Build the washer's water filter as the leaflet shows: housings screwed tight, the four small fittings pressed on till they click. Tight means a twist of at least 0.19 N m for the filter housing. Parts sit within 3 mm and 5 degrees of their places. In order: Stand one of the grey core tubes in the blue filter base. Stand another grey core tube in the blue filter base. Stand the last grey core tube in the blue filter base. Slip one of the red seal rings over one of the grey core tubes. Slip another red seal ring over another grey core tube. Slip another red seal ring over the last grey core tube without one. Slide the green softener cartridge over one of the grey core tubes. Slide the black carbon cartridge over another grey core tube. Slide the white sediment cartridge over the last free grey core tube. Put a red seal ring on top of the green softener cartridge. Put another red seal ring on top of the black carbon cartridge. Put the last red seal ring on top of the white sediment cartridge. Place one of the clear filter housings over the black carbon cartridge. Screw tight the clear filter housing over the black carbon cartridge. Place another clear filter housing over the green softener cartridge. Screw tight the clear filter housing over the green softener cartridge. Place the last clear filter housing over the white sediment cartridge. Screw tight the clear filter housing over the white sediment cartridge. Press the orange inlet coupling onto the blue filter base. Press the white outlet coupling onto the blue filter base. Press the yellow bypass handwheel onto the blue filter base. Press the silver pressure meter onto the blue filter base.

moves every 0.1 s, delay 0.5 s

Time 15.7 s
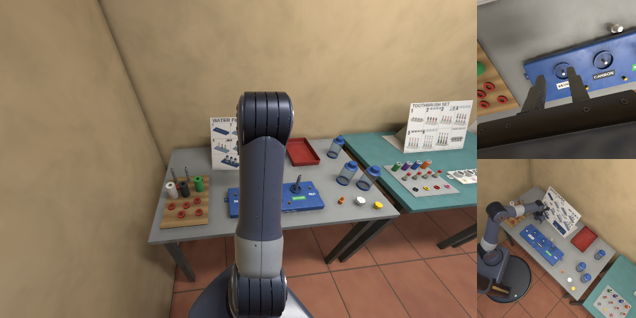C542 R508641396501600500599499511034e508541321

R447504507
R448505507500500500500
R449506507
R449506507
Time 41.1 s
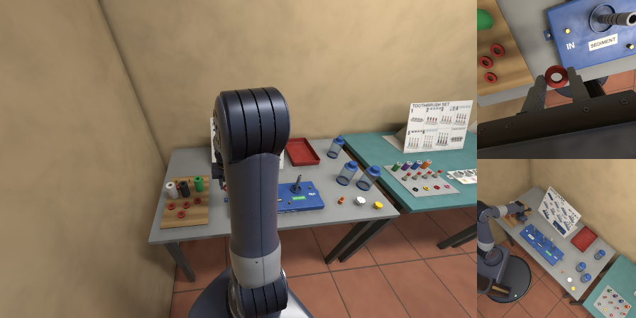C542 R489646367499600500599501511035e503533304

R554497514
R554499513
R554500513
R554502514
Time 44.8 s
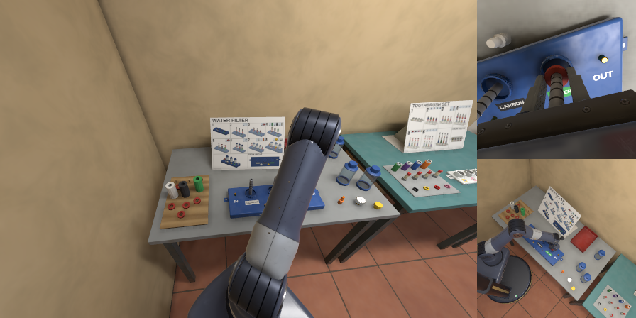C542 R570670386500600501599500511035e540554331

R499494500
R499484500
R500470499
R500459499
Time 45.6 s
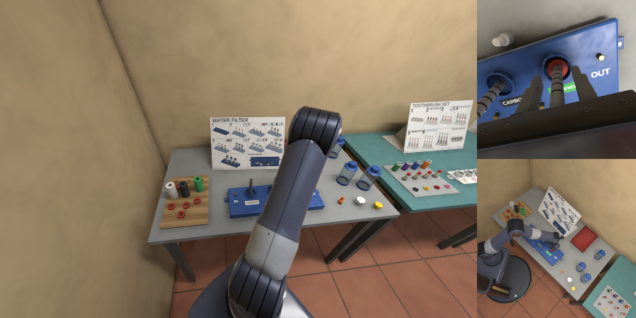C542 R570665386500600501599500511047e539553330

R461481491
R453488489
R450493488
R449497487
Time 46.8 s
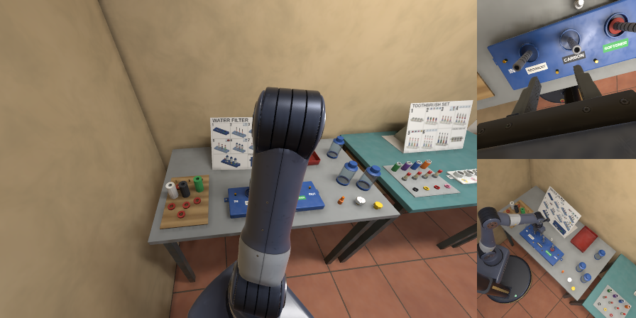C542 R529639377500600502599499511054e516534307

R450510488
R450511489
R450512489
R450513489
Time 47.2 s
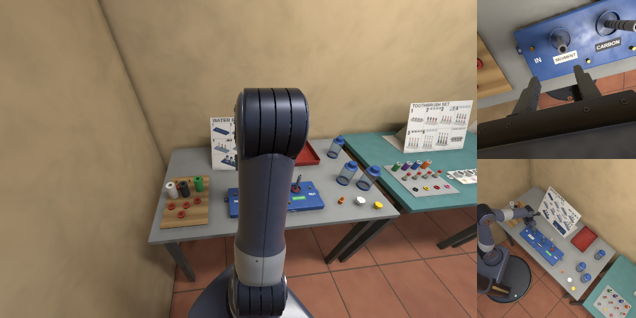C542 R507642372501600501599499511054e509533304

R451514489
R451515489
R452517490
R452519490
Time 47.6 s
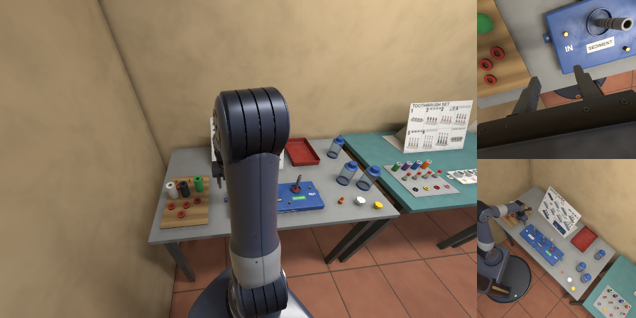C542 R484646367501600501599499511054e502533304

R453521490
R454523491
R458527491
R463531492
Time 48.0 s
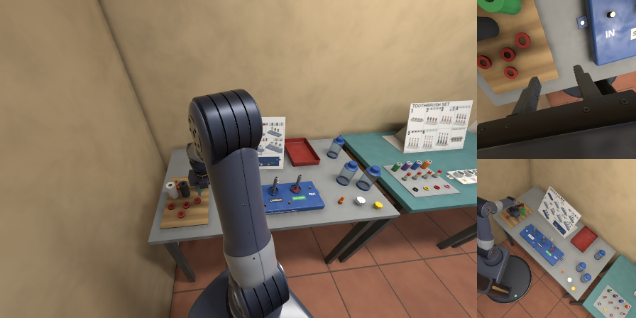C542 R462653362501600501599499511054e493536307

R473529495
R486524497
R495516499
R499507500
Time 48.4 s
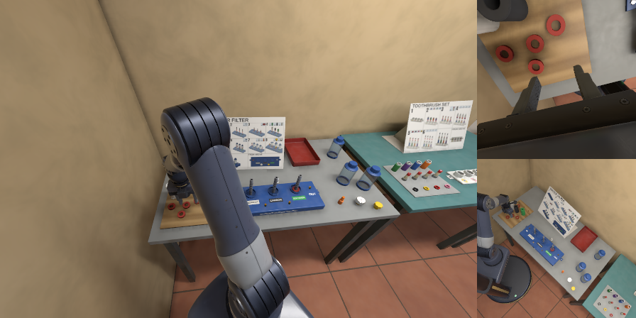C542 R442663358501600501599499511054e480541312

hold
hold
hold
hold
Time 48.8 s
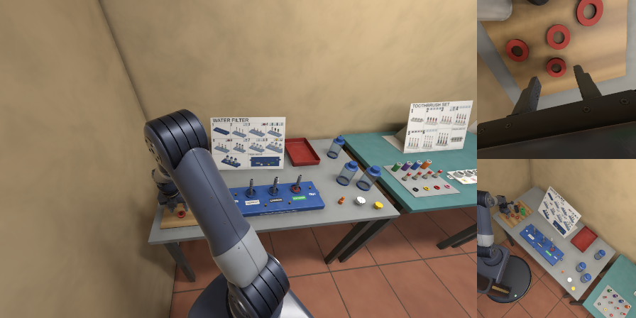C542 R432674356500600500599499511054e469549317

R502499500
R503499500
hold
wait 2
R500507499
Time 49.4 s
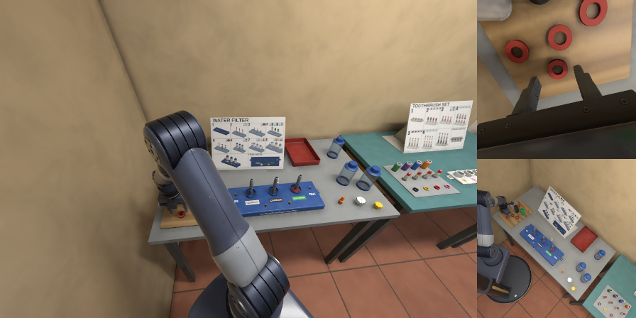C542 R432675356500600501599500511054e468550318

R500514499
R501516500
R501513500
R501507500
hold
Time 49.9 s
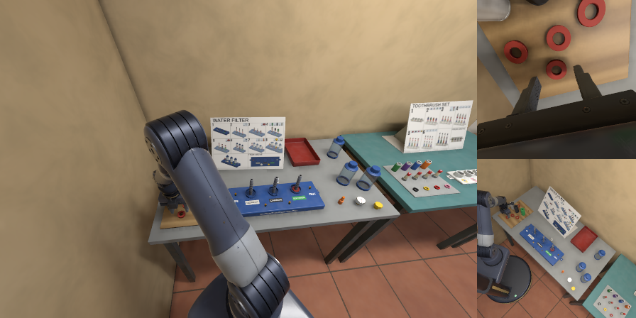C542 R432676356500600501599500511054e468550318

hold
R501499499500500500460
R501500499500500500460
R501500500500500500460
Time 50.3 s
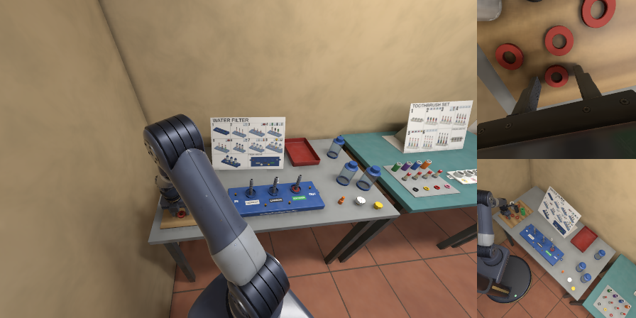C542 R432682356500600500599500511054e465553321

R501499500500500500460
hold
hold
hold
hold
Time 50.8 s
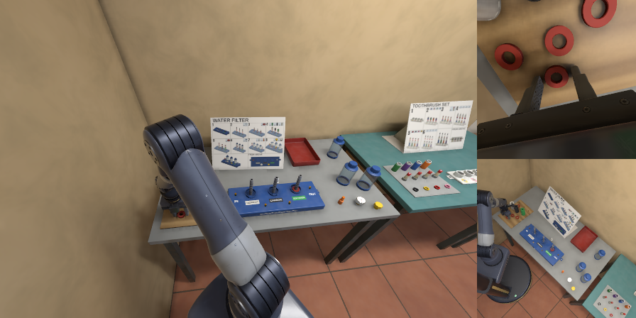C542 R432682356500600501599500511041e465554321

R501488500
R503476501
R512464502
R522459505
R533460508
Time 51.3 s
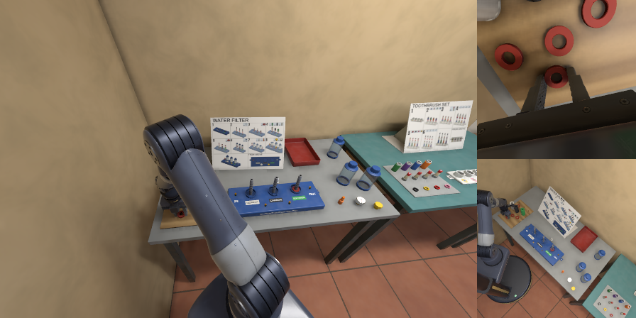C542 R432682356500600501599500511034e465554321

R541465510
R546470511
R548476511
R549480512
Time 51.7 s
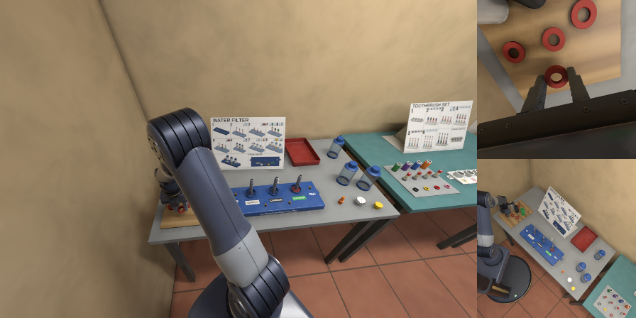C542 R436671357500600501599500511034e470548317

R550482513
R552484513
R553486513
R552488513
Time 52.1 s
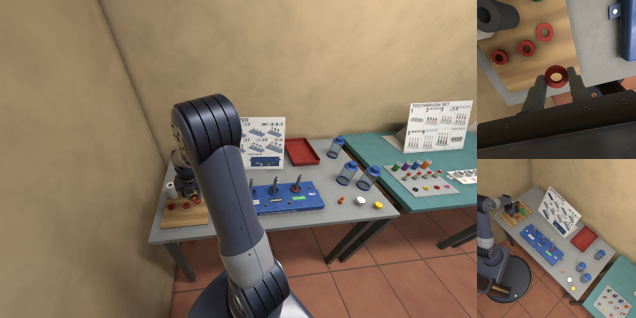C542 R453656361499600501599500511034e485539311

R553490514
R553492514
R554493514
R554494514
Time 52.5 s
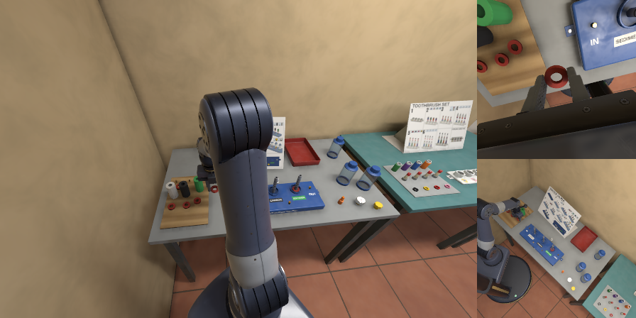C542 R476648367499600501599500511034e497535306

R553495514
R554496515
R553498514
R552501514
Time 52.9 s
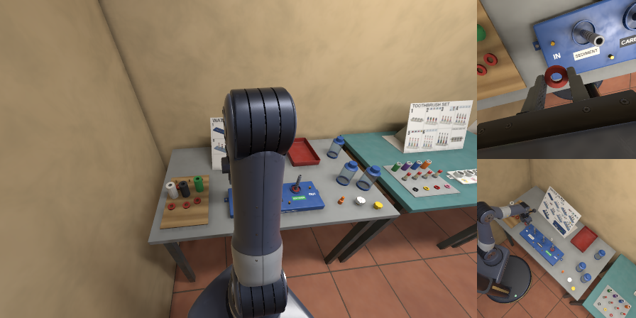C542 R499644373500600501599500511034e505533305

R548503513500500500500
R536506509
R523508506
R511505503
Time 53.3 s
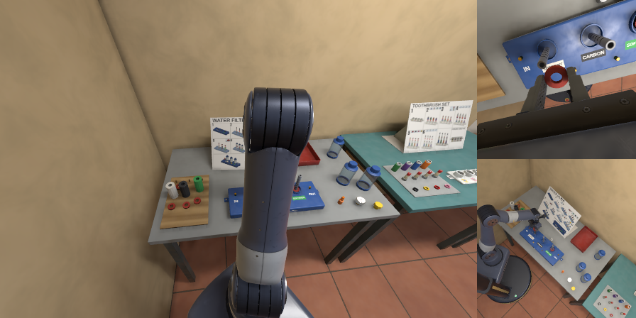C542 R522642379500600500599500511034e512535309

hold
hold
hold
hold
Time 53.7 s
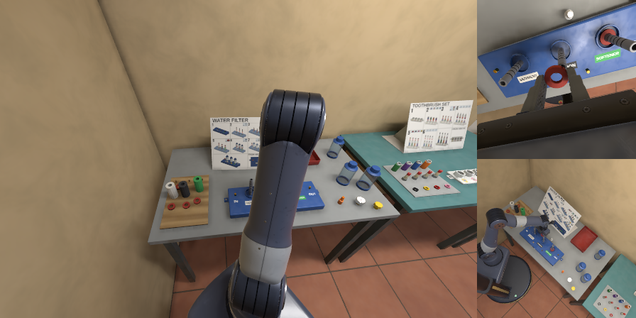C542 R540644383499600500599501511034e520538315

hold
R498500500
hold
hold
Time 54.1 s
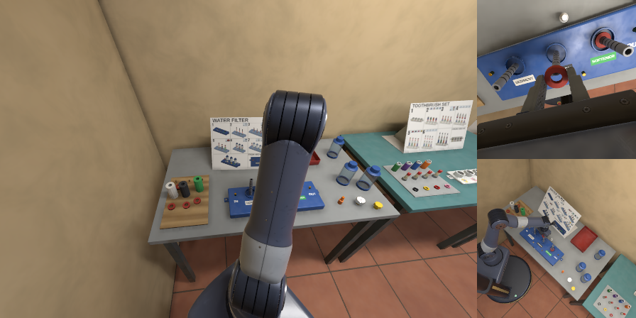C542 R542645384500600500599500511034e521539316

hold
R500506498
R501513498
R501514499
R500514499500500499500
R500520499
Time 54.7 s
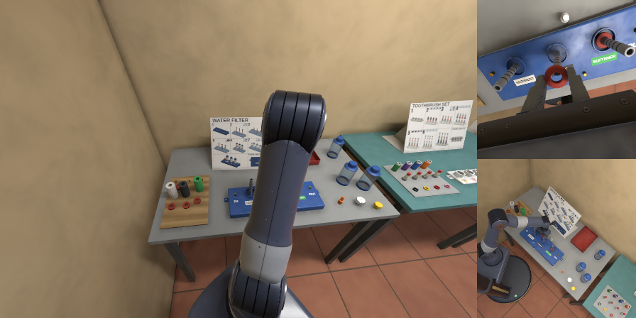C542 R542645384500600500599500511034e521539316

R500527500
R500531500
R500531500
R500528500
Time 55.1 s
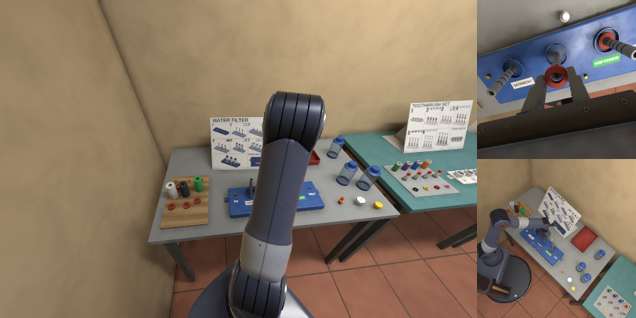C542 R542650383500600500599500511034e522540318

R500522499
R500512499
hold
hold
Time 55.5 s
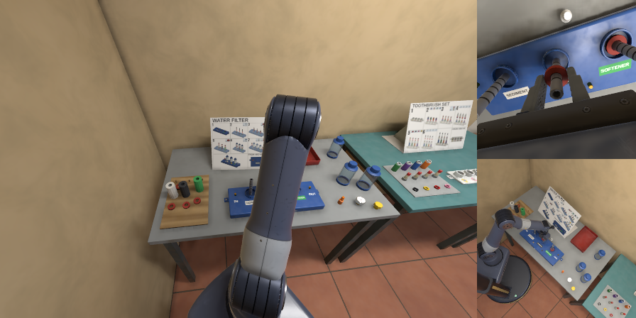C542 R542662383501600500599499511034e523544324

hold
hold
R499500499500500500515
R499500499500500500512
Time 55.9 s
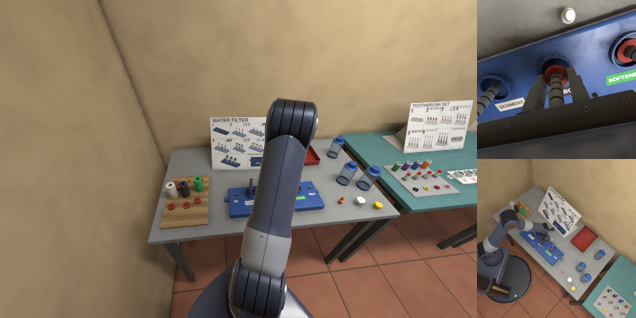C542 R542670383501600500599499511034e525548329

hold
hold
R500497500
R500488500
R500477500
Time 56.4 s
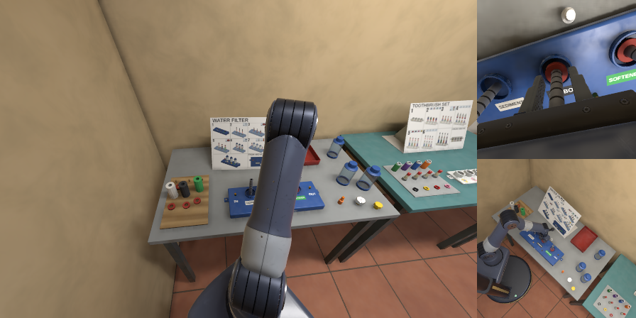C542 R542670383501600500599499511044e525548329

R500465499
R500455499
R500451500
R497454501500499500508
